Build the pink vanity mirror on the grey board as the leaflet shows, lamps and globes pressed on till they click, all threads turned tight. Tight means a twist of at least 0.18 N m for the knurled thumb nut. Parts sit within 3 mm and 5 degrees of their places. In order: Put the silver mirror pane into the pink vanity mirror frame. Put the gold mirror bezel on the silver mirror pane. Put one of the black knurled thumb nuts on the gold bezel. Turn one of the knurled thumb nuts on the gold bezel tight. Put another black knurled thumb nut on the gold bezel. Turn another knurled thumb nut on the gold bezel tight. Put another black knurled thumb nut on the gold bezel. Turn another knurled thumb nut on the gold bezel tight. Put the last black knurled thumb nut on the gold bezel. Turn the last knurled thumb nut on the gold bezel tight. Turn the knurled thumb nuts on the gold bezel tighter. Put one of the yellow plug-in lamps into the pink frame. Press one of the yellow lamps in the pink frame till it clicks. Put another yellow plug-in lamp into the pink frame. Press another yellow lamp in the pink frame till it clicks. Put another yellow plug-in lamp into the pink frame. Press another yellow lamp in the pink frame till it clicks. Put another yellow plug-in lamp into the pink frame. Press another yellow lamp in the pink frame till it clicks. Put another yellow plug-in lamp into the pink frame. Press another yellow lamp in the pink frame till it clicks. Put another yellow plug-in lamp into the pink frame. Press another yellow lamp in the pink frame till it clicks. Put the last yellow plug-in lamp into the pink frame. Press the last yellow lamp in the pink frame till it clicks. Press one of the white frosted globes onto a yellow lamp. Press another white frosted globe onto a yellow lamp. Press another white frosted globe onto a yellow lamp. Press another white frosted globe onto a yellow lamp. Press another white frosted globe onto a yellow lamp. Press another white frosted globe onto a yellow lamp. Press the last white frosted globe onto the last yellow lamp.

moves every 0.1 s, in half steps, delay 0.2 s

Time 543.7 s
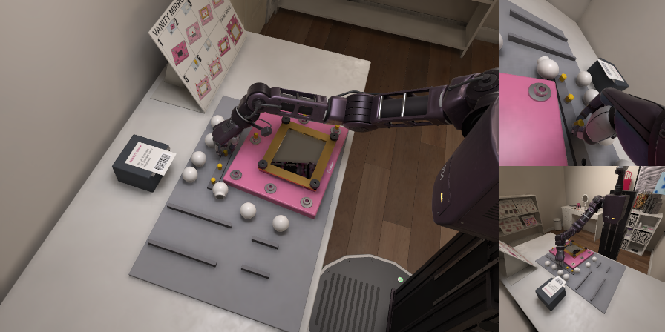C555 R493725422500600500407500463001t512530604i513549605m506537555r492534551l482533545e580682423

R519444451
R527460432
R530482424
R525496433r499501499l500501499
R519500453
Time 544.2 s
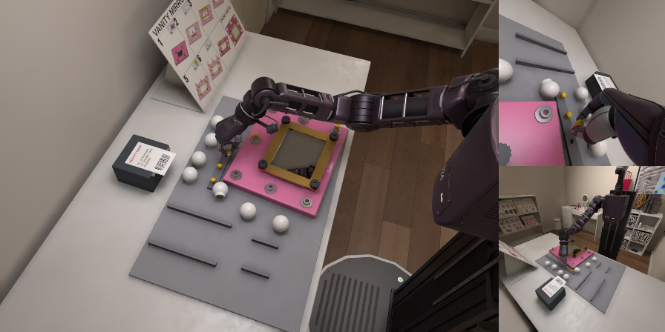C555 R496714415500600501407500464001t512530604i513549605m506538553r492535548l482534544e582684424

R511500474
hold
hold
hold
R502506498501500504500
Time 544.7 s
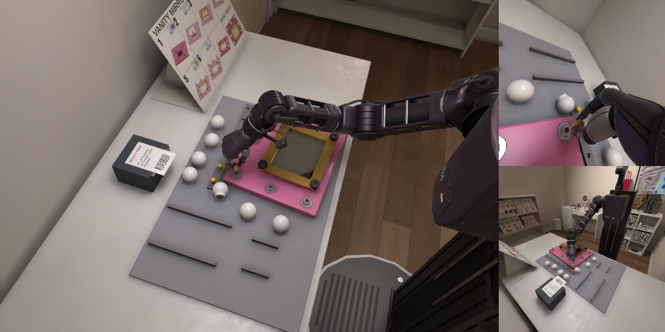C555 R501714403500600500407500464001t512530604i513549605m506538552r491535547l482535543e585688421

R505514497501500508500
R507518497500500510500
R505516497
R502516498501500504500
R500514498
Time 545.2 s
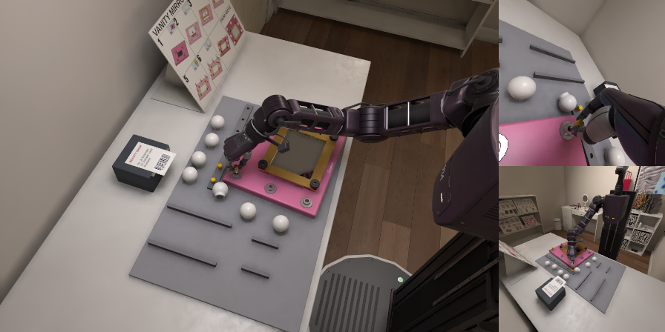C555 R501717403495600500407495464001t512530604i513549605m506538552r491535547l482535543e588690421

hold
hold
hold
R500502498t503519492i504481492r500501499
R501504496t502515494i502485494
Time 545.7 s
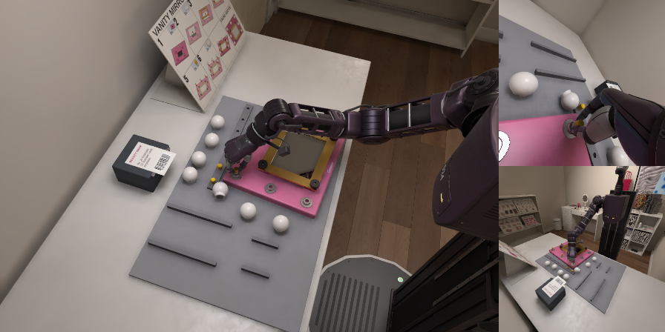C555 R501719403494600501407494463001t512530604i513549605m506538552r491535547l482535543e589691420

Rt501505499i501495499r500500499
Rt500499500i500501500r500499500
Rt500497500i500503500
Rt500496500i500504500
hold
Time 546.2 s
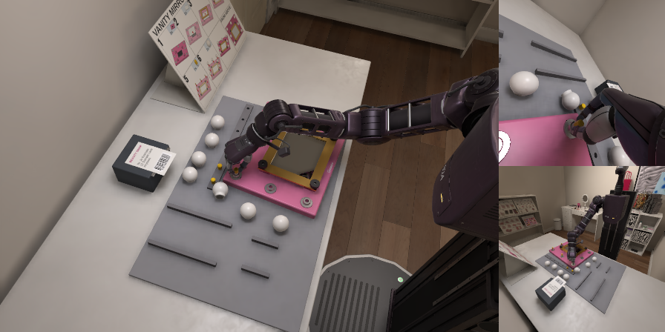C555 R502720403494600501407494464003t512529604i513550605m506538552r491536547l482535543e589691420

Rt500497500m500500501r500500501l500500501
Rm500500502
R500498498500500498500m500498506r500499505l500498504
R500488500501500496500m500499507r500499504l500499503
R498480500499500494500i499501500l501498505
R496476499499500492500r500500502
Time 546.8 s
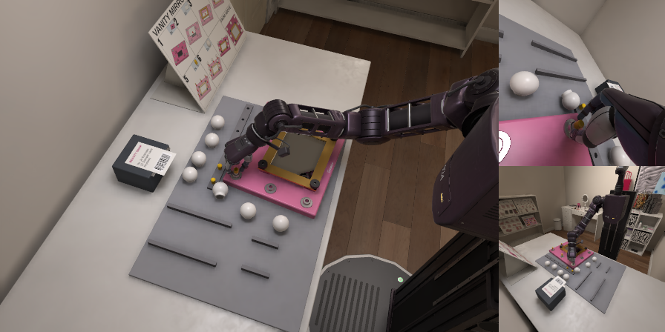C555 R502719403495600501407495463009t512524604i513554606m506536556r492534550l482534545e589691420

R496478499499500492500m499500502
R498486498r500500502
Rm500500502l500500501
Rr500500502
Rt500504500i501494500r500500502
